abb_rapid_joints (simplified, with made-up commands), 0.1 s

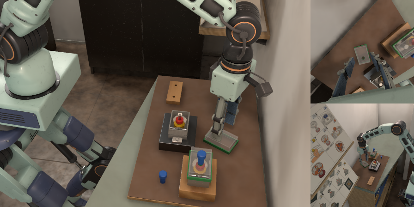R joints 17 34 16 90 -10 57 27, 567 -46 74, 0 1 -100, -42 -91 -1, 59. Torso joints 279. Camera 520 -656 669, -15 73 -66, 98 21 0
MoveAbsJ [16.6,34.1,16.3,89.8,-10.2,57.5,27.4], v10, fine, tool0;
g_MoveTo 58.9;
Set_torso [278.5];

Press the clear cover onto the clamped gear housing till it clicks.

MoveAbsJ [16.7,35.0,16.0,91.7,-10.6,54.3,27.1], v150, fine, tool0;
